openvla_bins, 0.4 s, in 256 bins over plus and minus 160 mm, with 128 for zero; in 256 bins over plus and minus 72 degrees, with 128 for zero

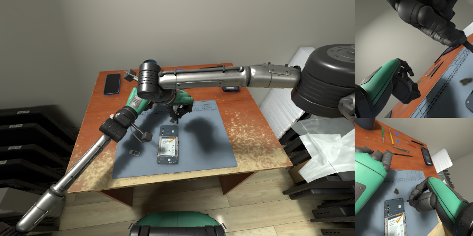R -4 -9 524, 2 70 71, 62 -57 54, 0, tips 13 38 125, 21 48 122, 4 54 123, -9 33 67, -19 34 62. L -93 -86 607, 26 -20 94, -38 88 29, 10, tips 17 -29 107, 18 -65 108, 6 -43 74, -10 -40 66, -21 -40 60. Base. Head 0 44. Camera 1258, 0 -60 -80

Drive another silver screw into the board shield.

128 127 125 128 117 114 1 128 128 128 128 128 128 128 128 128 128 128 128 128 128 128 128 128 128 128 128 128 27 128 128 128 128 128 128 128 128 128 128 128 128 128 128 128 128 128 128 128 128
